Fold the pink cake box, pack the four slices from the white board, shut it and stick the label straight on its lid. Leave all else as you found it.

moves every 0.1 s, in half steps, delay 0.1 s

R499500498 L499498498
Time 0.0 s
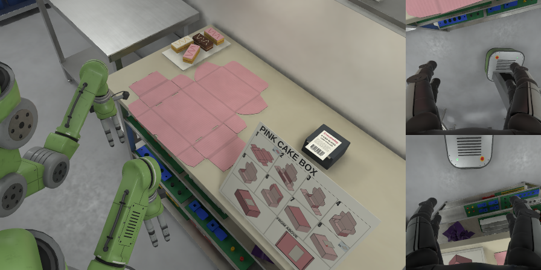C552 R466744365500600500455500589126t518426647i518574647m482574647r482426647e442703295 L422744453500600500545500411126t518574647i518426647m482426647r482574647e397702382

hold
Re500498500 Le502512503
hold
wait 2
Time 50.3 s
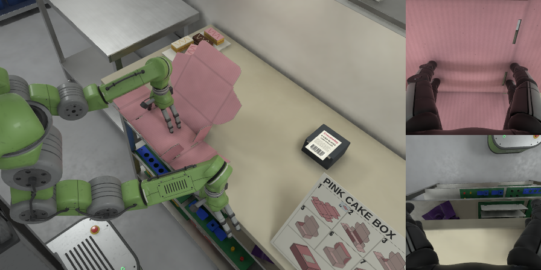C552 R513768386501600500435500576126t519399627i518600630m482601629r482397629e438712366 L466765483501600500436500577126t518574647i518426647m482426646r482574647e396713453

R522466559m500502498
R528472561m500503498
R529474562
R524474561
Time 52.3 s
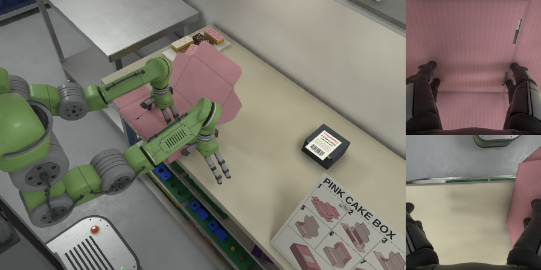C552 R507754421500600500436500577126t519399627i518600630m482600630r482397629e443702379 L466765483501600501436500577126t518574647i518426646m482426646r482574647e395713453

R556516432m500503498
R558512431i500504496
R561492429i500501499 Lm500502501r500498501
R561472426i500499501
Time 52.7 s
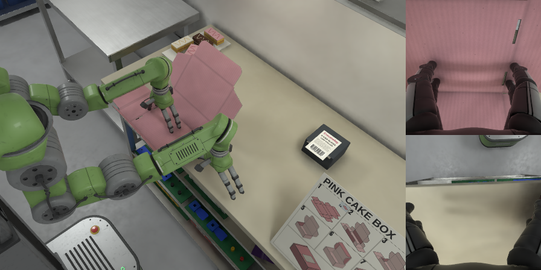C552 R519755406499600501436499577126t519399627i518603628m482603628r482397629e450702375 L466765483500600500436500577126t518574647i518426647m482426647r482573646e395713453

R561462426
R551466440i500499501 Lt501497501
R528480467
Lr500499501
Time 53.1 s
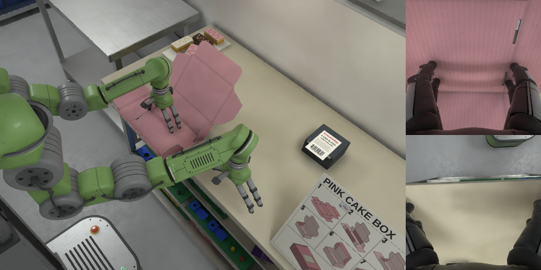C552 R529749394500600501436499577126t519399627i518603628m482603628r482397629e457698372 L466765483501600500436500577126t518574647i518426647m482426647r482574646e395713453

hold
Li500503501
hold
R498496501t500503502i500497502m500497502r500503502 L489524498t500499500i500501500m500500499r500501500
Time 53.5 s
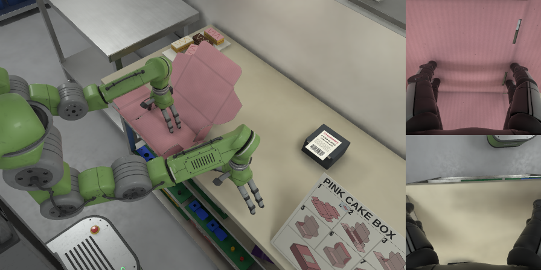C552 R529749394500600500436500577126t519399627i518603628m482603628r482397629e456698372 L466765483501600500436500577126t518574647i518426647m482426647r482574647e395713453

R502464499508500490500t500508507i500491506m500491506r500510506 L485512503t500506495i500494496m500493495r500507496
R502424496516500480500t500512510i500487508m500487508r500513508 L481498510t501515490i500486491m500486490r500515491
R499400496521500474500t500511509i500488507m500487508 L472480519t501523484i500479485m500478484r500523484
R493398497521500474500t500513510i500489507m500489508r500509506 L465464528t500521484i500474481m500476483r500526481
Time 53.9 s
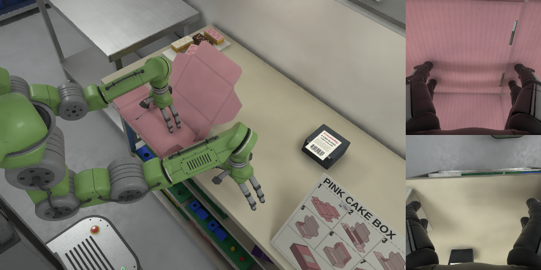C552 R531737394511599510436500577126t519410636i518591636m482591636r482409636e451697369 L464764485500600500436500577126t519588638i518415639m482414639r482586640e393714454

R478420514517500479500t500512508i500489507m500489507r500509506e472500490 L453470538t499514489i500481488m500482489r500518488
R464448536511500488500t500512507i500488508m500488508r500513508e472512502 L439484550t499506495i500490494m500489494r500509494
R450478559506500494500t500511505i500488507m500486506r500514507e473524513 L421496566r500503498e481504510
R444490571505500497500t500508503i500489505m500488504r500514505e469522515 L410500581e454512521
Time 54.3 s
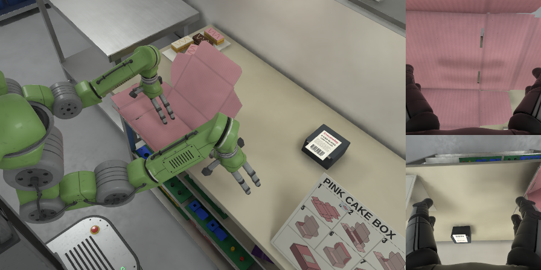C552 R525725400523596518436500577126t519424645i518578644m482578644r482421644e444699369 L452760495500600500436500577126t518601627i518397628m482397628r482603628e387715457

R437496575503500498500t500506502i500488503m500489503r500512503 L400504588m500501500
R434496575503498498500i500489501m500489501r500510501 L394504586
R433496573503498498500t500503500i500488500m500487500r500512500 L396500585
R433498573503500498500t500505500i500489500m500489500r500512500 L396502583
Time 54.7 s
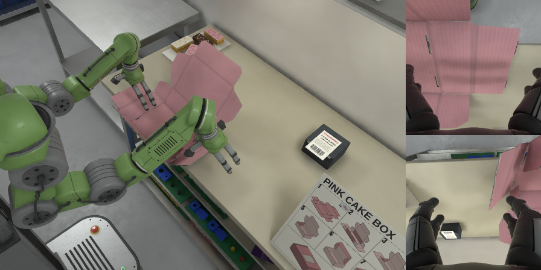C552 R512724416525595520436500577118t519430647i518564647m482563647r482436647e436701371 L431760513501600499436501577126t518601627i518398629m482400630r482602629e377717461

R434500577t500509500i500489500m500490500r500511500 L401502568501500504500
R432502583t500510500i500496500m500495500r500505500 L405502548502500506500
R428510588499498506500t500509500i500496500m500496500r500504500e491508530 L412498508500500512500
R422516592496498508500t500508500e499508542 L414498468500500519500
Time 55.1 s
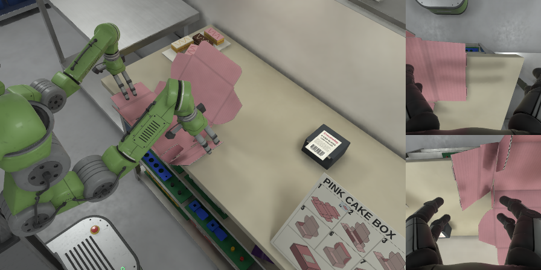C552 R498725433525595520436500577098t519441647i518555647m482554647r482445647e432702375 L411761523497600499436499577126t518601627i518398629m482400630r482602629e369718462

R418520594492500510500t500502500i500490500m500490500r500511500 L415496441500500522500
R418522594492500510500t500498500i500499500m500499500r500501500 L420496433500502522500
R427532586492500513500t500502500m500501500 L435498442500502519500
R440544573493500514500 L457498456500500514500
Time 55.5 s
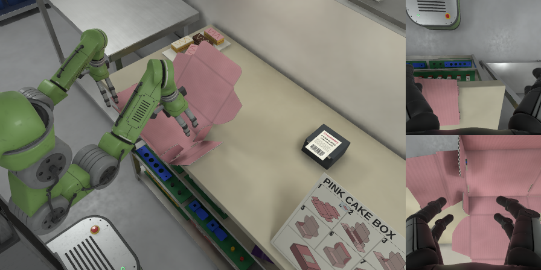C552 R482729452518597514436501577092t519443647i518551647m482550647r482450647e431700385 L395760511484599500437490577126t518601627i518398629m482400630r482602629e361718451

R464572547491500515500 L476500463498500511500
R485596522489498517500 L490500466498500508500
R499610506488498518500r500499500 L500500467
R503610498488500518500 L507498467499500503500
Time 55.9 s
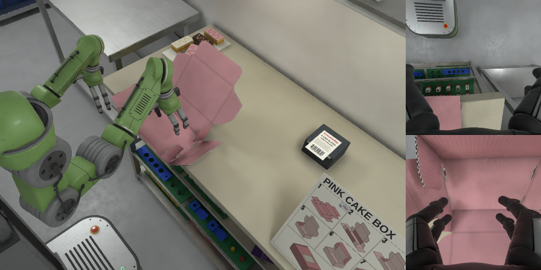C552 R476747459507600505436501576090t519447647i518553647m482553647r482448647e433702391 L392760504479598500438486577126t518601627i518398629m482400630r482602629e358716446

R504596495490500514500 L511498469
R502578496496500508500 L511500473
R502560496499500503500 L512500478
R501548497 L513500480
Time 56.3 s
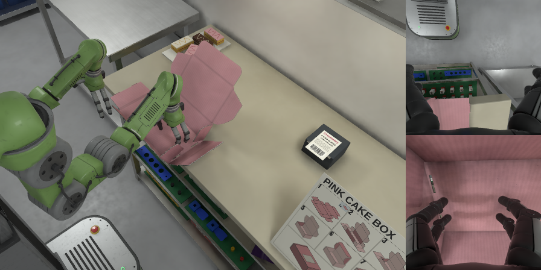C552 R477764459500600500436500577090t519447647i518553647m482553647r482447647e435706394 L394760499478598500438486577126t518601627i518398629m482400630r482602629e357715443

R501528497 L507498486
R498528494
Rm500501500
R500528493t500501500 L504502502
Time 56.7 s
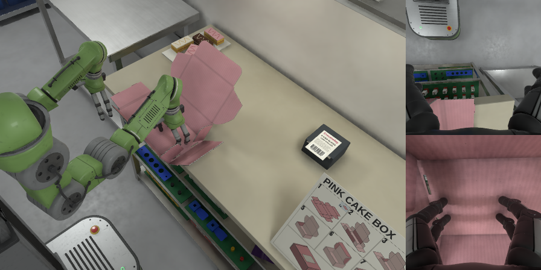C552 R477765459501600501436500576091t519446647i518553646m482552646r482446646e436707394 L395760497478598500438486577126t518601627i518398629m482400630r482602629e357715443

Rr500501501
Ri500500501
Rm500501500r500501501 L503500501
L504500502
hold
Rm500502500r500502501
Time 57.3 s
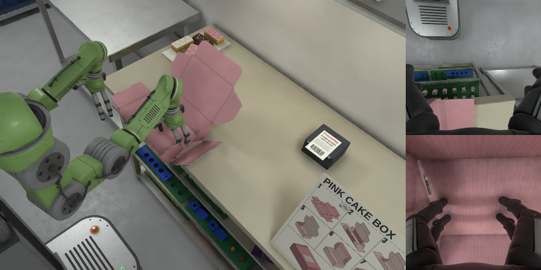C552 R477765459501600501436500576091t519447647i518553646m482553646r482446646e436707394 L395760497478598500438486577126t518601627i518398629m482400630r482602629e358715443

hold
Rt500501500m500502501
L513498508
Ri500499502 L531492525499500496500e520490523
Rr500502502 L549488537500500488500e527484530
Re498508497 L557490539501500480500e523482528
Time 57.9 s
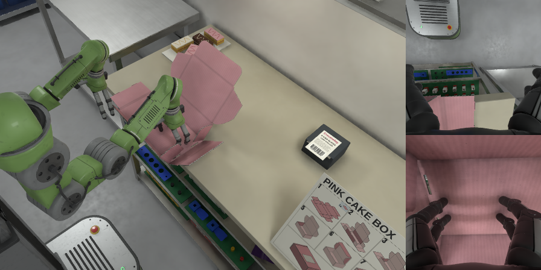C552 R477765459501600502436499576091t519447647i518554646m482553647r482447646e435707394 L399759500480598499438488577126t518601627i518398629m482400630r482602629e361713447

Rm500502500 L562494533502500477500m500497498e521490525
L565496526501498480500e520498523
L569500517501498483500m500496497e522500519
Rm500500499 L570502511500500486500e524500518
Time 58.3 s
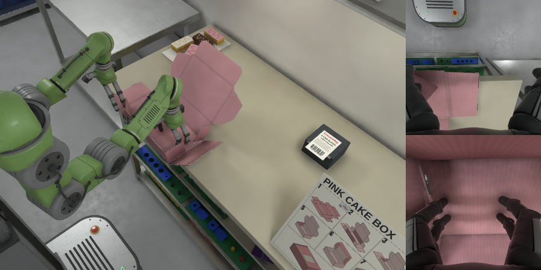C552 R477764459501600501436499576090t519447647i518553647m482554647r482446647e435707394 L411758507493600500436496577126t518601627i518398629m482398629r482602629e366711452

Rm500499500e498510497 L571504506502500489500e528502517
L570508497
Rm500499500 L566512483
Rr500503501 L556514468499500498500
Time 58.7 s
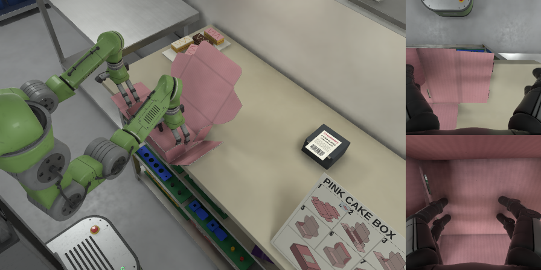C552 R477764459501600501436500576090t519447647i518553647m482554647r482446647e436707394 L425759507499600500436499577126t518601627i518398629m482397628r482602629e372711455

L542516458i500499499m500501500
L525522455m500501501
Ri500499501 L515522457m500501501
L509522458i500498499
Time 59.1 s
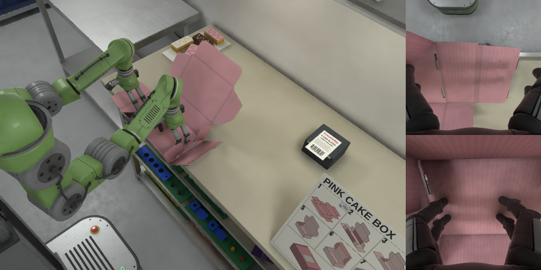C552 R477765459501600501436499576090t519447647i518553647m482553647r482447647e436707394 L433762499500600500436500577126t518601627i518399629m482398628r482602629e373713452

Rr500503501 L504518466
L502510482
hold
Ri500499501
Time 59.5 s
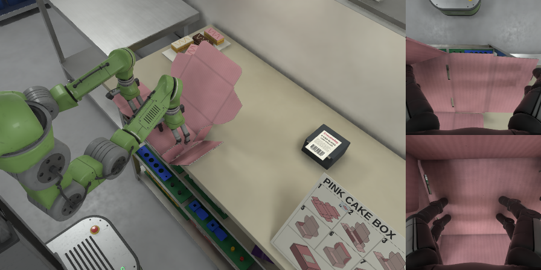C552 R477765459501600501436500576090t519447647i518553647m482553647r482447647e436707394 L433765493500600500436500577126t518601627i518397628m482397628r482602629e371714450

L501498516
Rr500503501 L501490545i500501499
L490486569
L471486576
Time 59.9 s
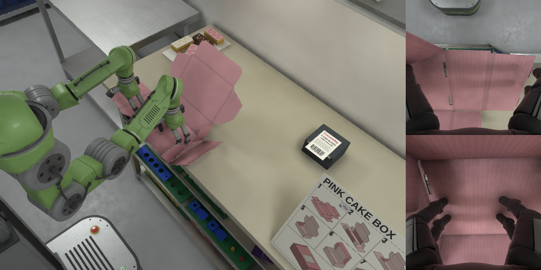C552 R477765459501600501436500576090t519447647i518554646m482553647r482447646e436707394 L433763499500600500436501577126t518601627i518398629m482397628r482602629e374712454

Ri500498501 L454490579i500498498
Rt500499500 L447488580
L457488588
L478488601
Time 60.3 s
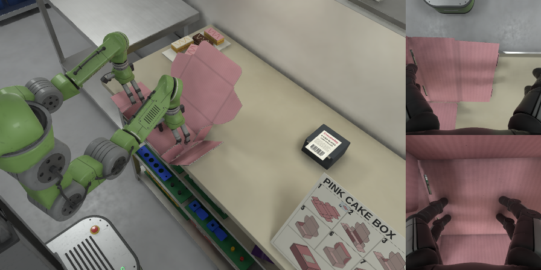C552 R477765459501600501436499576090t519447647i518553646m482553647r482447646e436707394 L424761515501600499436501577126t518601627i518401631m482397628r482602629e373711461

L504494608504500499500
Ri500498501 L534502599507500496500i500497498
L557508587511500491500
L575510578513500487500
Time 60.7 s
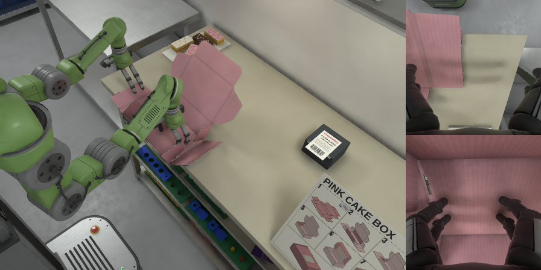C552 R477765459501600501436500576091t519447647i518553646m482553647r482446646e435707394 L426760536502600501436501577126t518601627i518399630m482397628r482602629e380706475

Rm500501500 L583512572515500486500
L585512571515498486500
L581512554513500487500
Rr500504502 L573508519511500491500
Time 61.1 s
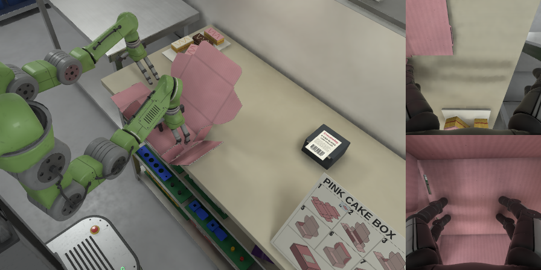C552 R477765459501600501436500576091t519447647i518553646m482553647r482446646e435707394 L441763551511599508436501577126t518601627i518398629m482397628r482602629e389699486

L561504484
L545502459502500499500
L521498448498500504500
L489494450492500510500
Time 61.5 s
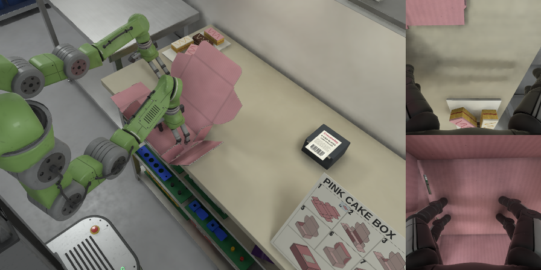C552 R477765459501600501436500576091t519447647i518553646m482553647r482446647e435707394 L452763548513599511436500577126t518601627i518398629m482397628r482602629e393699483

Rm500502500 L468486454490500514500
Rr500505501 L462478453488500515500
Ri500498502 L466474448487500513500e485506477
L470476443489500509500i500499499e484512472
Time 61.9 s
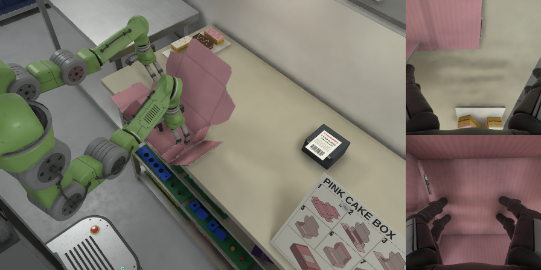C552 R477765459501600501436500576091t519447647i518553646m482553647r482447647e435707394 L445760538505600505436500577126t518601627i518398629m482397628r482602629e390700478

L475484440493500507500
Ri500497502m500501500 L479492435i500498498
Rm500499500 L485498433496502505500
L494502432i500497498
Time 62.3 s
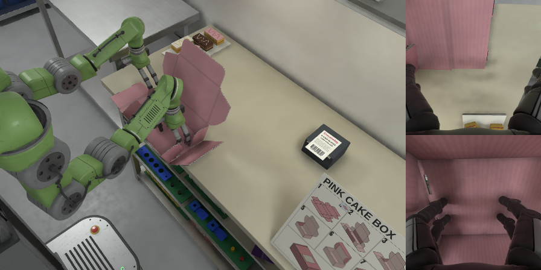C552 R477765459501600501436499576091t519447647i518553647m482554647r482447646e436707394 L440757525501600501436500576126t518601627i518399629m482397628r482602629e385704469

L506508436i500497498
L521514441
L533518452i500501501
Ri500497501r500505502 L539522465
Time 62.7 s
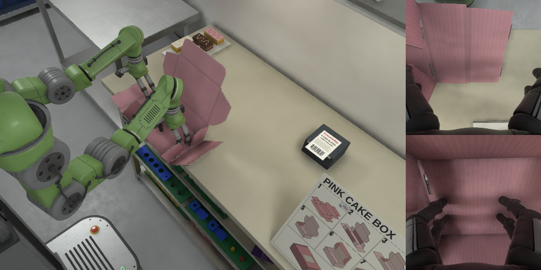C552 R477765459500600501436499576091t519447647i518553647m482553647r482447646e436707394 L442758512500600501436500577126t518601627i518396627m482399630r482602629e384707463

L538526477m500499498
L538528485
L533524488
Lm500497497
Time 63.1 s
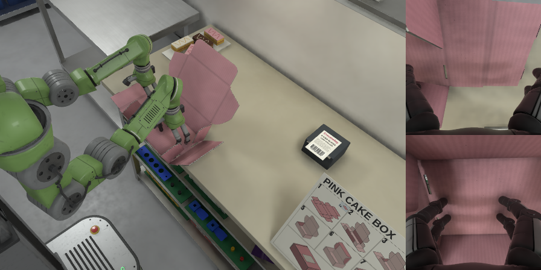C552 R477765459501600501436500576091t519447647i518553647m482553647r482446647e435707394 L449763508499600500436500577126t518601627i518397628m482400630r482602629e388707462

Lm500495496
hold
L491496504m500494496
L464484511m500496496
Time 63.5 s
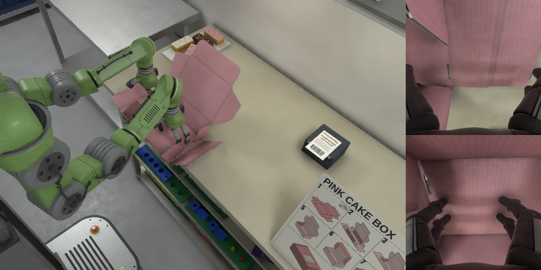C552 R477765459501600501436500576091t519447647i518553646m482553647r482447647e435707394 L450764507500600500436500577126t518601627i518397628m482398629r482602629e388707462

Rr500506501 L444478525m500498498
L438482543
L443488559m500500499
L446490571m500501500
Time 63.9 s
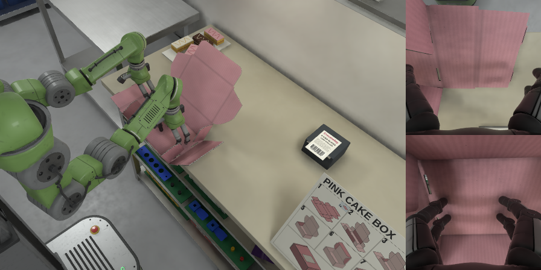C552 R477765459501600501436500576091t519447647i518554646m482553647r482447646e436707394 L439760513500600500436500577126t518601627i518397628m482397628r482602629e381707464

L460490562
Ri500496502 L478494536m500498499
Lm500497498
hold
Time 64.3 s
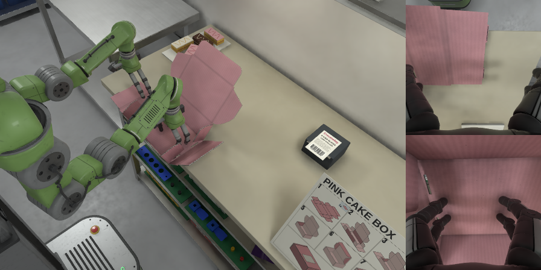C552 R477765459501600501436500576091t519447647i518553646m482553647r482447646e436707394 L432758523500600500436500577126t518601627i518397628m482399629r482602629e380706468

hold
hold
Ri500496501 L494500509488468508500
Rr500506502 L487500516477436515500
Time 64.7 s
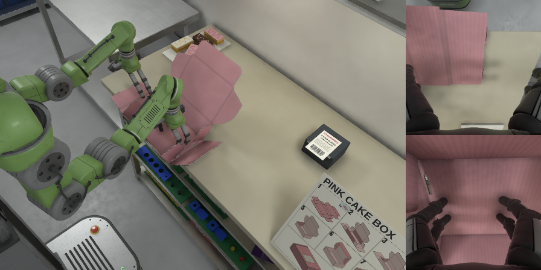C552 R477765459501600501436499576091t519447647i518554647m482553647r482447646e436707394 L432758523499600499435500576126t518601627i518397628m482398629r482602629e381705469

L492500517469420518500
Rt500501500 L502504506464422519500e531438568
L519508492458422516500
Re498508497 L533512478454424511500e525464567
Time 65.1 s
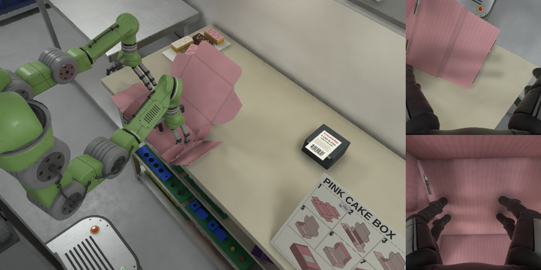C552 R477765459501600501436500576090t519447647i518553646m482553647r482446647e435707394 L430759525494596474405502531126t518601627i518397628m482398629r482602629e387692483

L543516467456430505500
L547520459458436501500
L552518451462444496500
L555520445467452493500
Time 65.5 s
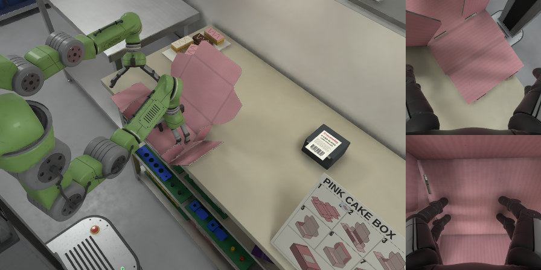C552 R477765459501600501436500576090t519447647i518553646m482553647r482446647e435706394 L439762517510583446402500482126t518601627i518397628m482398629r482602629e390688491

L552518442477464491500
Rr500507501 L548512442486476493500
Rr500508501 L539506443488488493500
L528502448486492493500
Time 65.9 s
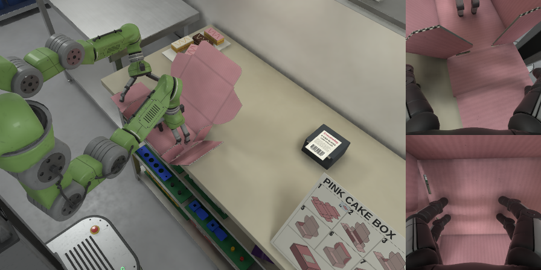C552 R477765459501600501436500576090t519447647i518553646m482553647r482446647e435706394 L450764505527574438408500460126t518601627i518397628m482398629r482602629e389691486

Ri500496502 L500502452479494490500
L476500456472494487500
Rt500499500 L473502458475490483500i500503502
L482506462480484484500i500504503
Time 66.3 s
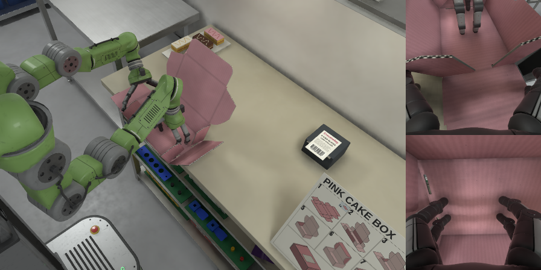C552 R477765459501600501436500576090t519447647i518553646m482553647r482447646e436706394 L449763496536561429411500455126t518601627i518395626m482398629r482602629e383696482

Rr500508502 L494506466488476489500i500504503
L505504471494472494500
L512500478500474500500i500502501
L512496485506480506500
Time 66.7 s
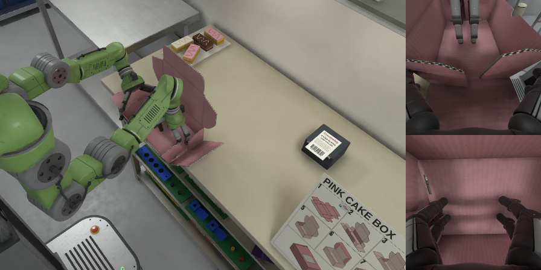C552 R477765459501600501436500576091t519447647i518553647m482553647r482447647e436706394 L449763490552554434420502439126t518601627i518398629m482398629r482602629e375701472

L509490496512492514500
L508484504514502517500t501499500
L507486507510504512500i500499499
L504494502506502506500i500497498
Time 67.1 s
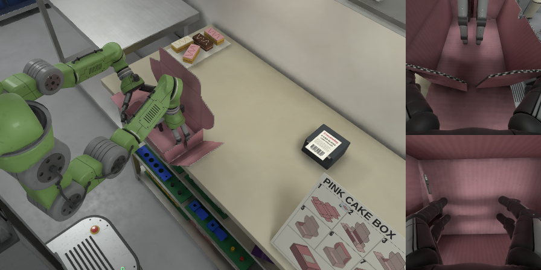C552 R477765459501600501436500576091t519447647i518553647m482553647r482446647e436706394 L450761490550563440424500435126t518601627i518401631m482398629r482602629e375699468

hold
Li500497498
hold
Lt500501500
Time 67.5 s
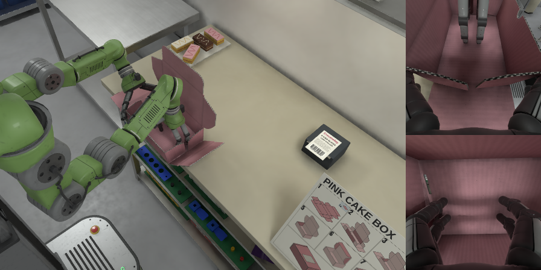C552 R477765459501600501436500576091t519447647i518553647m482553647r482447647e436706394 L450761490549564441424500436126t519600627i518397628m482398629r482602629e375699468

hold
Lt500499501m500503502r500498502
L503502498t500499500i500501501m500509505r500491505
Rr500509501 L505502497m500513508r500487508e501506497
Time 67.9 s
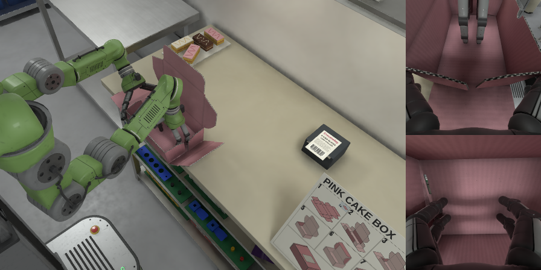C552 R477765459501600501436500576091t519447647i518553647m482553647r482447647e436706394 L450761490549564441423500436126t519601627i518396627m482401631r482600631e375699468

Re498510497 L506502494m500511507r500488507e499512496
Re498506497 L507502493t500495504i500509507m500504503r500498502e498514494
Ri500495501 L507500493m500501501e499506496
Le501502497
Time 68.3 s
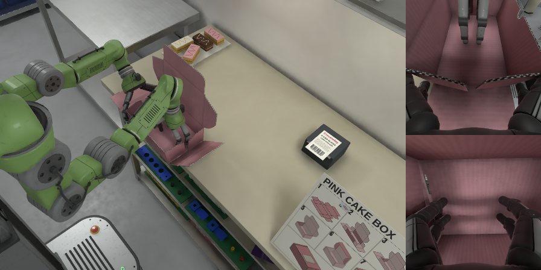C552 R477765459501600501436499576090t519447647i518553647m482553647r482446646e436706394 L450761489550564441424500435126t518599628i518398629m482410637r482592636e374701467

Li500506505
hold
Lm500504504r500496504
Ri500496502 Lm500509506r500492506
Rr500510502 Lm500513507r500487507
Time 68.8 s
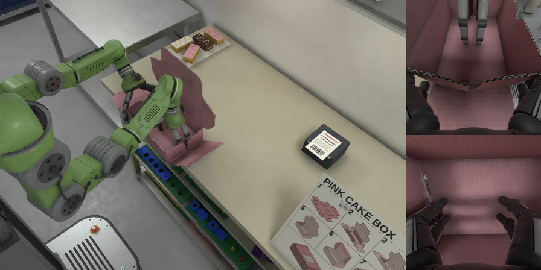C552 R477765459501600501436500576090t519447647i518553646m482553647r482446646e436706394 L450761489550563441423500436126t518598629i518399629m482411638r482591637e374701467

Rr500511502 Lm500513507r500487507
Lm500513507r500487507
Ri500497501 Lm500513506r500487506
Lt501499501m500513506
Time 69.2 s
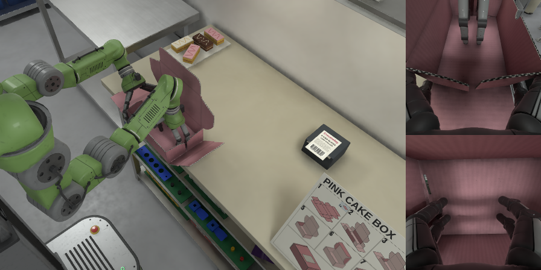C552 R477765459501600501436500576090t519447647i518553647m482553647r482446647e436706394 L450761490550564441424500435126t518597630i518400631m482414640r482586641e374701467

Rr500511501 Lr500487506
hold
hold
Rt500501500i500495502r500510501 L506504491
Rt500506500i500492501m500494500r500509500 L506512491
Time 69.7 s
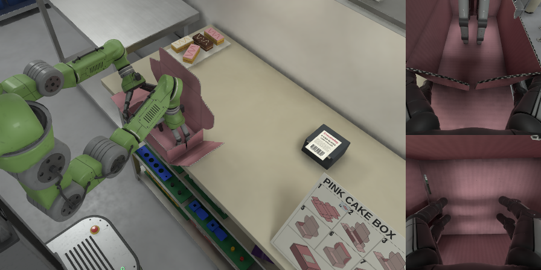C552 R477765459501600501436500576091t519447647i518553646m482554647r482446646e436706394 L450761490550564442424500435126t519596631i518401631m482415640r482585641e374701467

Rt500512500i500487500m500488500r500513500 L506520491
Rm500488500 L506524491
R500520493t500511500m500488500r500514500 L508526490
R499482491502500496500i500486501m500488501r500513501 L508520490
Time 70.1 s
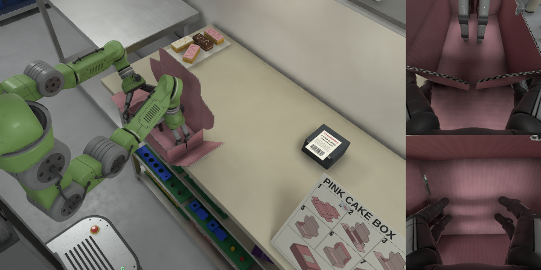C552 R477765459501600501436500577083t519451646i518550646m482548646r482451646e436706394 L450763490550564442424501435126t519596631i518401631m482415641r482586641e375702467

R501436490506500491500t500508500i500493501m500494501r500506501 L505516489
R504392492511500488500t500504500i500495500m500495500r500505500 Le502524499
R503380491513502487500t500499500i500499500m500499500r500501500 Le502520499
R508388483512502485500t500508499i500485498m500485498r500515498
